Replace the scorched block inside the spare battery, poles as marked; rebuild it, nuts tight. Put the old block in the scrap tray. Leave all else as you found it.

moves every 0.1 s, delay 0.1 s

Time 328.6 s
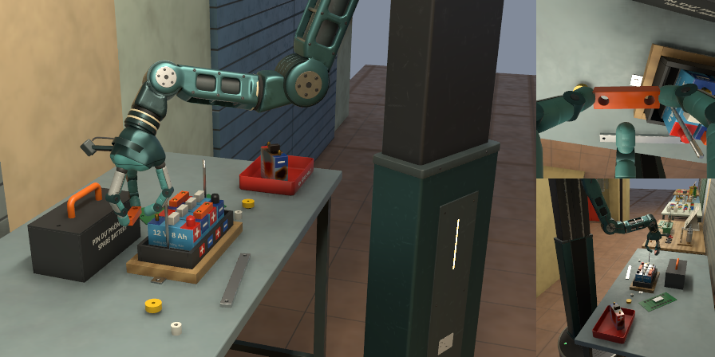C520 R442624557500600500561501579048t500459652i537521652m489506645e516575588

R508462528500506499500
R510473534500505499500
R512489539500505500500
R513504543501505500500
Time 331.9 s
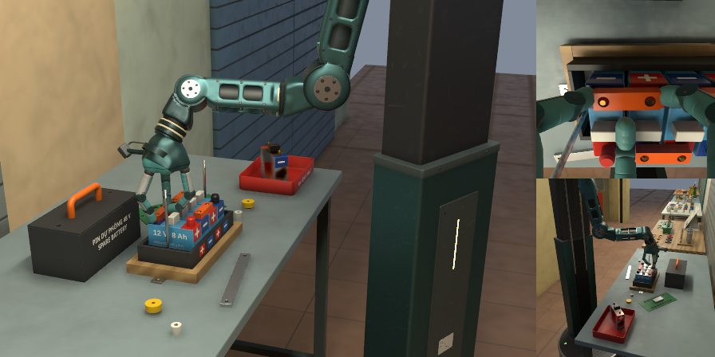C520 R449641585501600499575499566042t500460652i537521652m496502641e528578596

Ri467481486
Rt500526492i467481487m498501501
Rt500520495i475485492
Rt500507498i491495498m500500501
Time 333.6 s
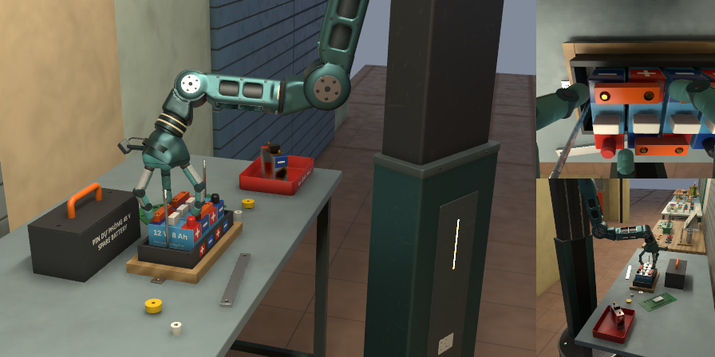C520 R450637585502600499575500566086t500453652i548528652m456526652e528578596

R500495500i495497500m503498500
R500507500i493496500
R500509500i494496500
hold
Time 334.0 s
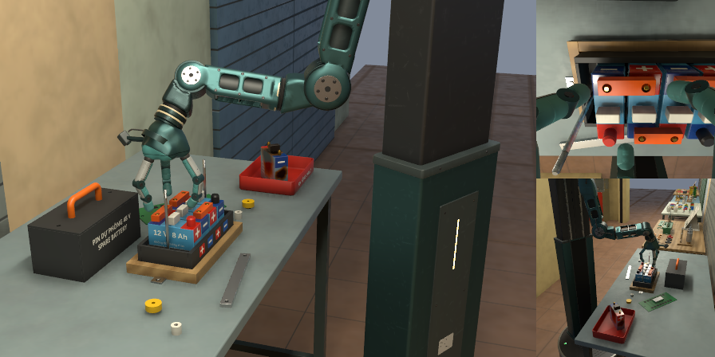C520 R450636585502600499575499566079t500453652i543525652m460523652e528578596

hold
hold
R500500500501499501500t500503500i498499500m502499500
R499500500501499502500t500505500i496498500m504498500
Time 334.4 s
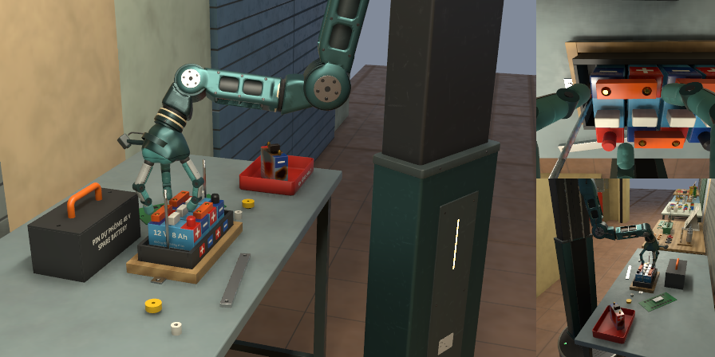C520 R450636585501600499575500567076t500454652i540523652m460523652e528578596

R498500501t500505500i496498500
R498500501t500505500i496498500m504498500
R498500501t500505500i496498500m504498500
R498500501t500505500i496498500m504498500
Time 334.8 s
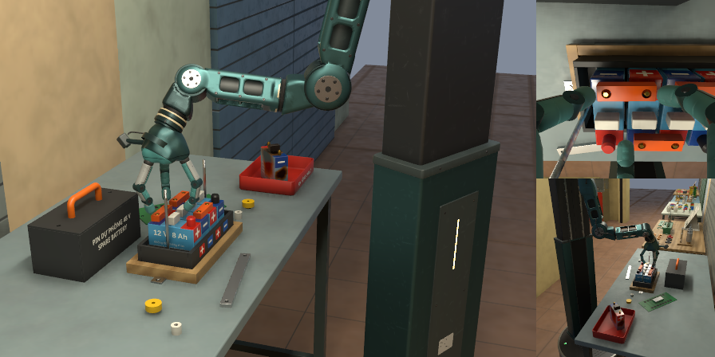C520 R449636585500600500574500567066t500460652i537521652m464521652e528578596

R498500501t500505500i496498500m504498500
R498500501t500505500i496498500m504498500
R498500500t500505500i496498500m504498500
R498500500t500505500i496498500m504498500
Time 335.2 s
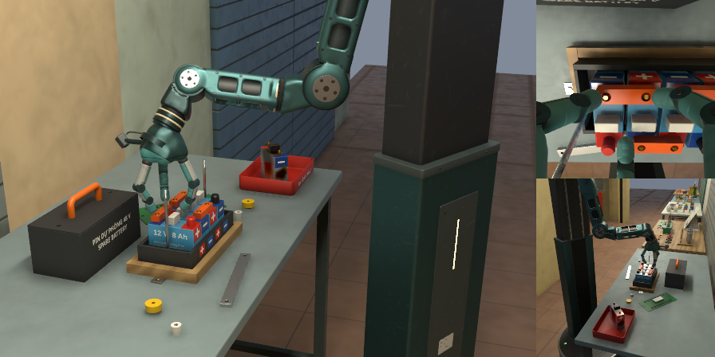C520 R448636586500600500574500567054t500467652i532518652m469518652e527578596

R498500501t500505500i496498500m504498500
R498500501t500505500i496498500m504498500
R498500501t500505500i496498500m504498500
Rt500505500i496498500m503498500
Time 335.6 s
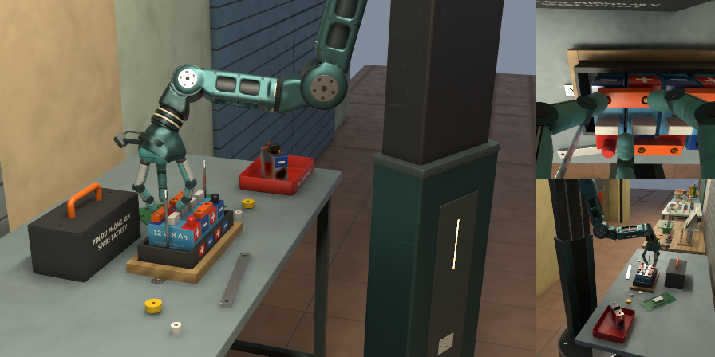C520 R447636586500600500574500567043t500473652i527516652m473515652e526578596

R499500501t500505500i496498500m503498500
R498500501t500505500i496498500m503498500
Rt500505500i496498500m503498500
R498500501t500505500i496498500m503498500
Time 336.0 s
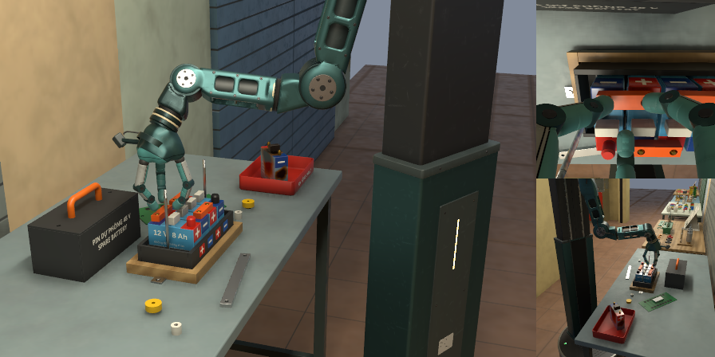C520 R447636586500600500574500567033t500479652i523513652m477513652e526578596

R498500501t500505500i496498500m503498500
R498500501t500505500i496498500m503498500
R498499501t500505500i496498500m503498500
R498499501t500505500i496498500m503498500
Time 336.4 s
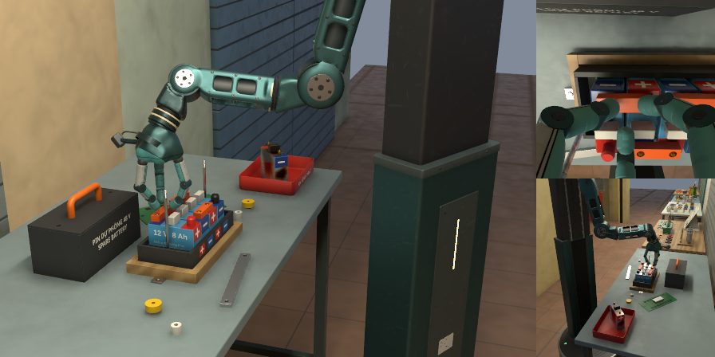C520 R446636587500600500574500567022t500486652i518511652m480511652e525577596

R499500500t500505500i496498500m503498500
Rt500505500i496498500m504498500
Rt500505500i496498500
Rt500505500i496497500m504498500
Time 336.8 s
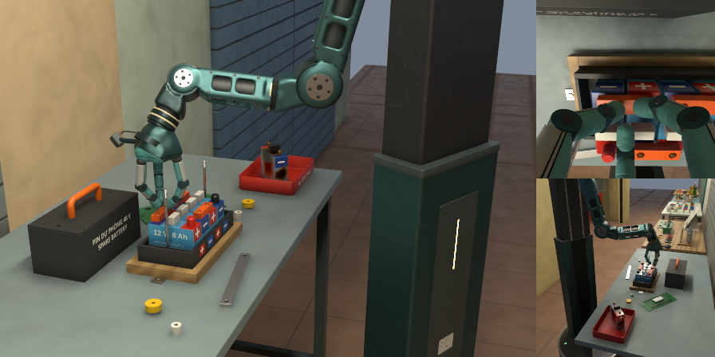C520 R445636587500600500574500567012t500492653i514508653m484509652e525577596

R500500500t500504500i496497500m504498500
Ri495497500m504498500
Ri495497500m504498500
R500503500i495497500m504498501
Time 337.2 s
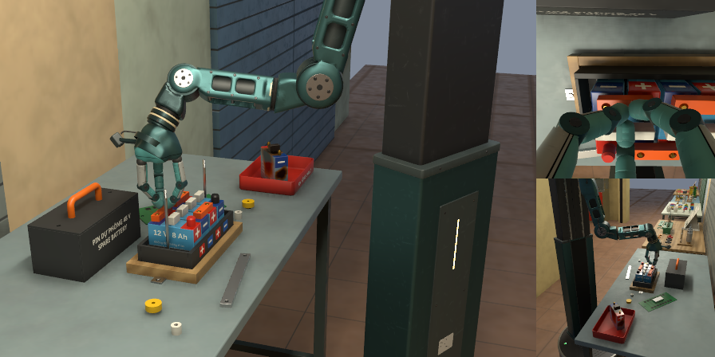C520 R445636587500600500574500567003t500495653i510506653m488507652e524577596

R500506500i494497499m504498500
R500508500m505497500
R500508500m506497499
R501511500t500503498i496497498m504498498
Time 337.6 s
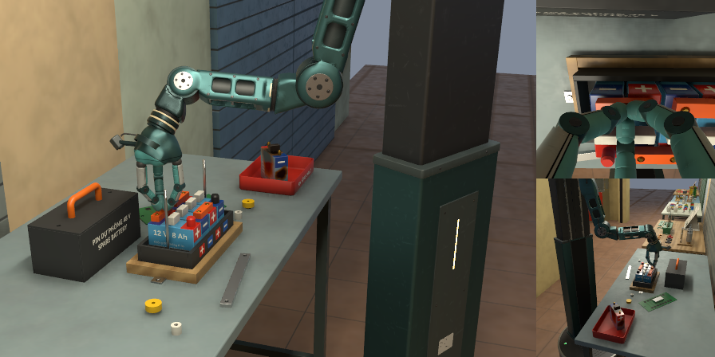C520 R445638587499600500574501567001t500494653i508504653m490506654e524577596

R501513500t500509496i489494494m510494494
R501513500t500509495i488493493m511494492
Rt500510495i488493493m512493492
R501508499i487492493m514492492
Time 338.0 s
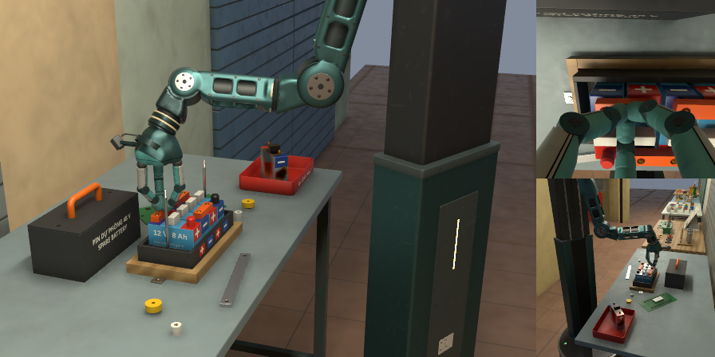C520 R445638587499600500574501567000t500495652i507504652m490506653e524577596

R501502499t500511495i486492492m515492491
R501494500t500511494i485491491m516491490
R500487500t500512493i484491490m516491490
R500484500i483490489
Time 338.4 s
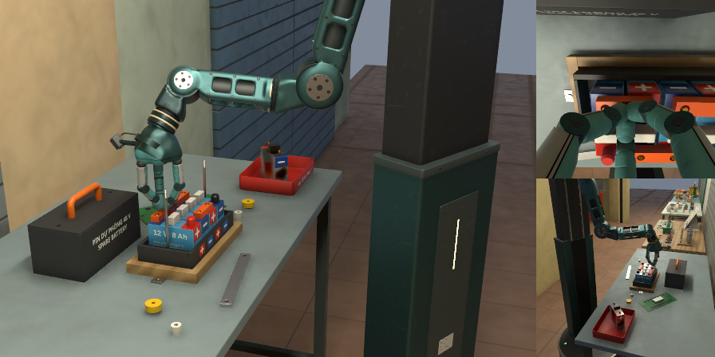C520 R445635587500600500574500567000t500495653i507504653m493504652e525577596

R501486500t500513492i482490488m515491489
R501492500t500514492i481489488m516491489
Rt500515491i480489487m517490488
Rt500516491i480488486m518490488
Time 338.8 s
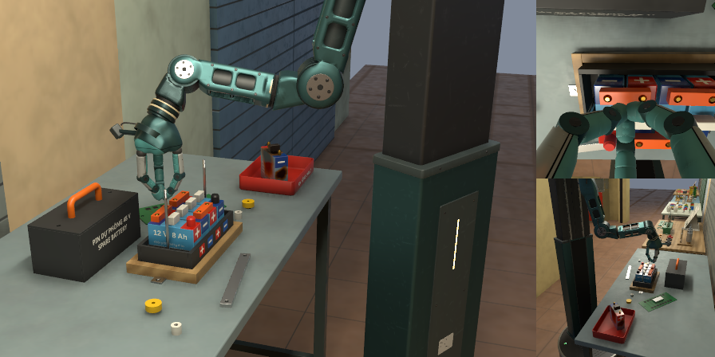C520 R446632587500600500574500567000t500495653i507504653m493504652e524577596

Rt500517490i479488485m519489487
R501500501t500514492i482490488m515491490
R507497504500499500500t500504495i491495492m507496493
R515495506500498500500t500486499i508505498m491505499
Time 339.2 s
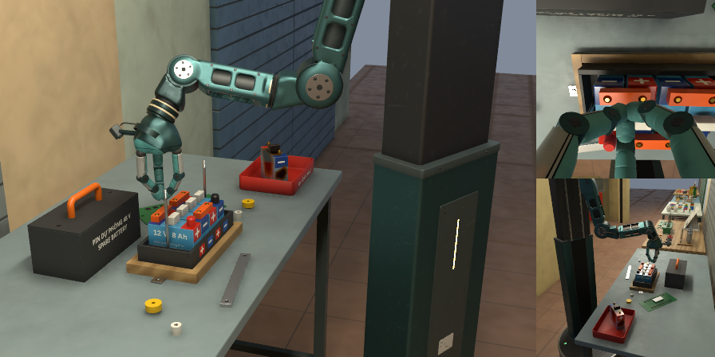C520 R446631587500600500574500567000t500495652i507504653m493504652e525578596

R527492506500497500500t500477500i520511500m481511501
R537492503500497500500t500476501i520512501m481511502
R542495491501496500500t500485501i515509502
R542500478501496500500
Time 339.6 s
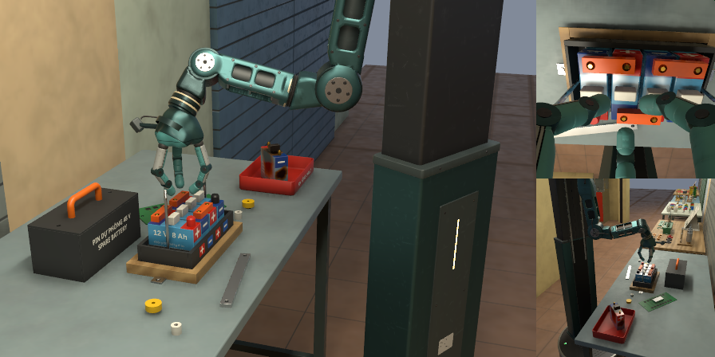C520 R460628587500600500571500571042t500470652i525515652m475514652e538579596

R539507468500496500500t500499500i502501500
R534513463499496499500
R530518460500496499500
R526522460500495500500t500501500i499500500m501500500
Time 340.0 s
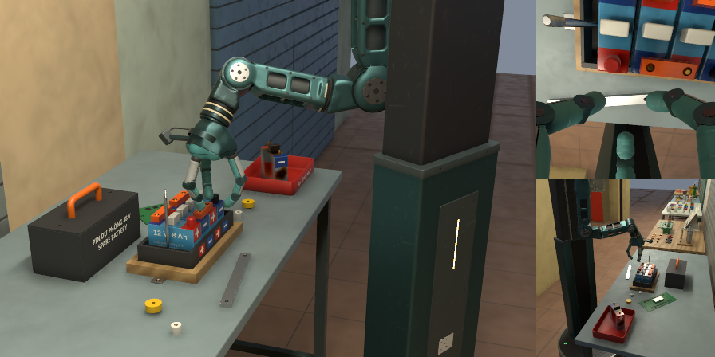C520 R475633573500600501566500575046t500469652i527516652m473516652e552579597

R521525466499496500500
R516525473499497500500
R509522484499498500500
R504516493
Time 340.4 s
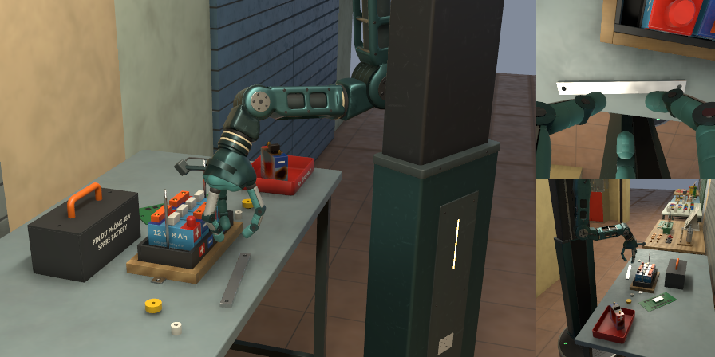C520 R483643561500600501563500578044t500470652i526515652m474515652e554579600

R500509499
hold
R500500500500499500500
hold
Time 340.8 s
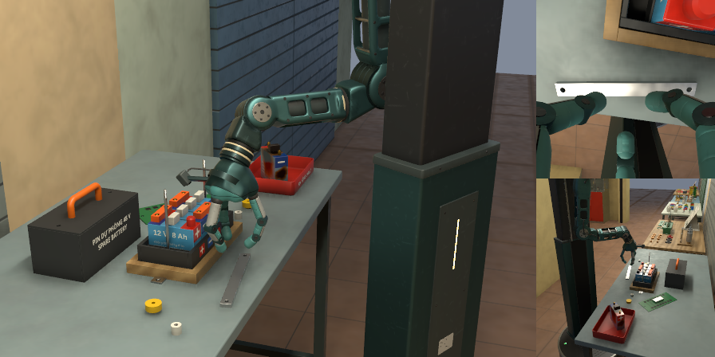C520 R483646561500600500562500578044t500470652i526515652m474515652e554579600

R500500500500500500500
R500506500
R500513501
R500522500
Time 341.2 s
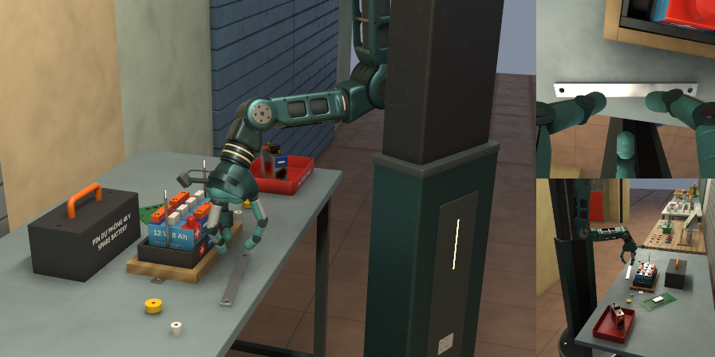C520 R483648561500600500562500578044t500470652i526515652m474515652e554579600

R499530500
R500531500
R500528501
R500520500
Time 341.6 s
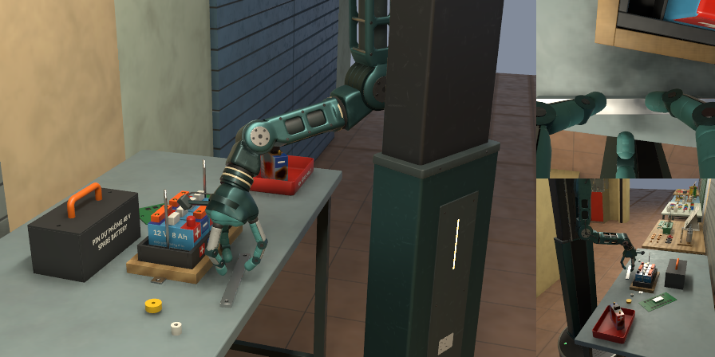C520 R483660561500600500562500578044t500470652i526515652m474515652e550579598

R500513500
R500506500
hold
R500501500
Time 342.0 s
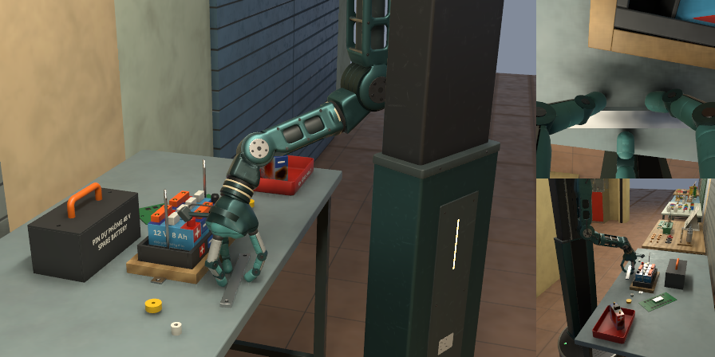C520 R482664561500600500562500578044t500470652i526515652m474515652e549579598

hold
Rt500502500i498499500m502499500
Rt500508500i493496500m507496500
Rt500511500i490494500m510494500
Rt500511500i490494500m510494500
Rt500505500i495497500m505497500
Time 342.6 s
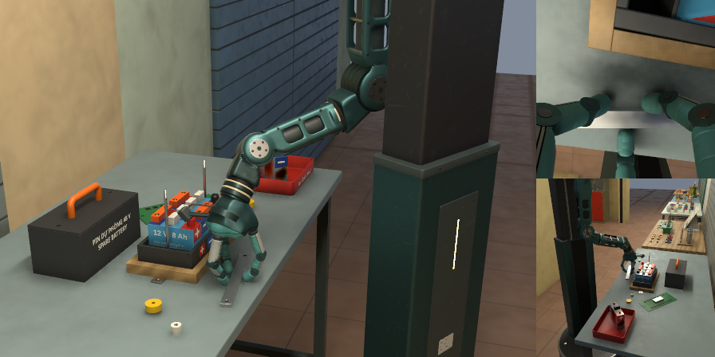C520 R482664561500600500562500578030t500478653i520512653m479512653e549579598

Rt500501498i497499497m504498497
Rt500504496i494496495m509495495
Rt500507496i491495494m511493494
Rt500506497
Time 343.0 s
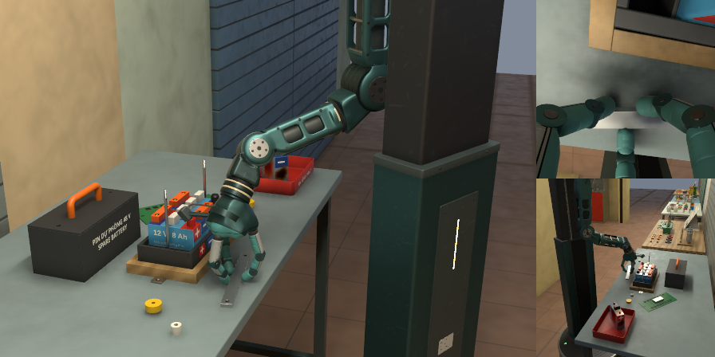C520 R482664561500600500562500578026t500480651i517510651m479512652e549579598

R500497501t500506498i493496497m512493495
R500494501
R500488500
R499481501
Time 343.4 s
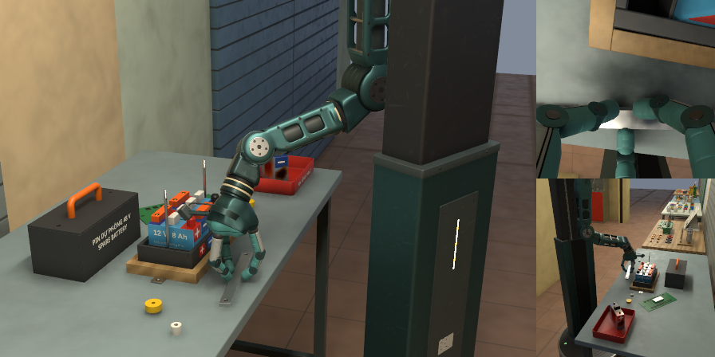C520 R482662561500600500562500578021t500484650i515509650m480512652e550579598

R496471506500502500500
R490463513500503501500
R484459519500504501500
R482459523501504501500
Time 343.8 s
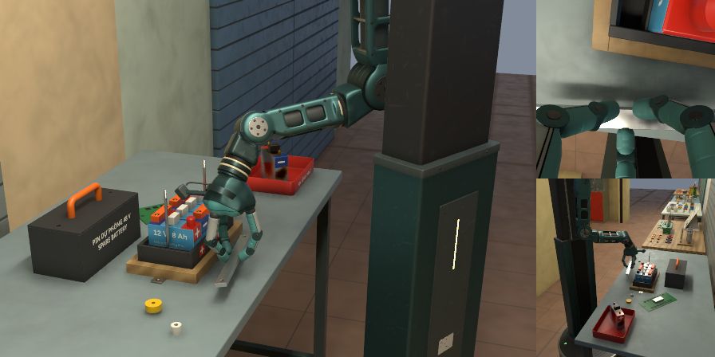C520 R480649564499600500564501577021t500484650i515508650m480512652e553579598

R480458525501504501500
R479458525501503502500
R479458525501503502500
R480459525501504501500
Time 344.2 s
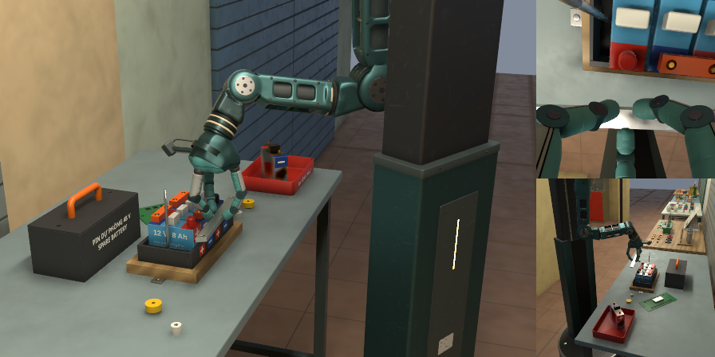C520 R471631575496600500568502573021t500484650i515508650m480512652e550579596

R479459526501504501500
R478460526501504501500
R479465526501504501500
R480472525501503501500
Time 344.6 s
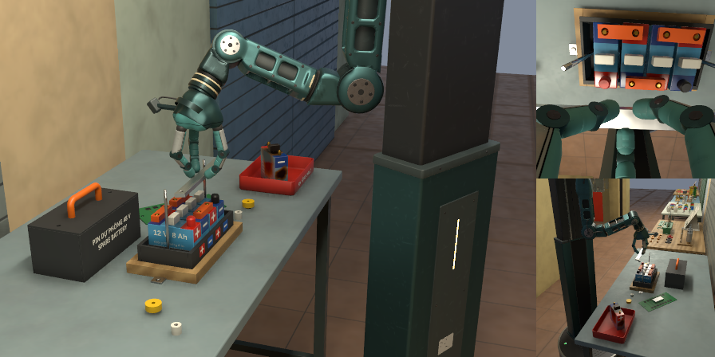C520 R462614586495600501572503569021t500484650i515508650m480512652e539579596

R484485520500502501500
R488497515
R494506508501501500500
R498508503
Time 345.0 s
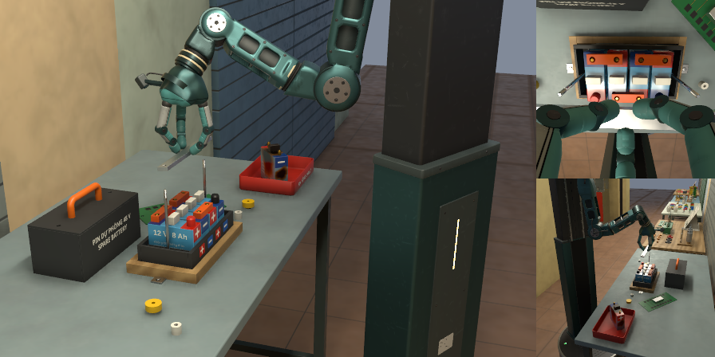C520 R456609594494600502574504567021t500484650i515508650m480512652e533579597

R500506500
hold
hold
R501503500500500502500
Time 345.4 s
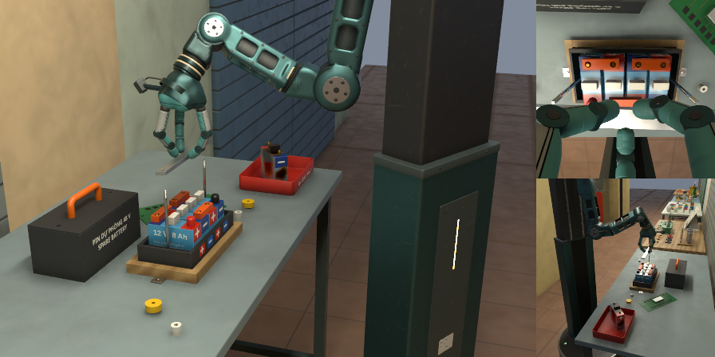C520 R456611594494600503575503567021t500484650i515508650m480512652e533579597

R501506500501500504500
R502511499502499507500
R503514498502498508500
R503515499502498507500
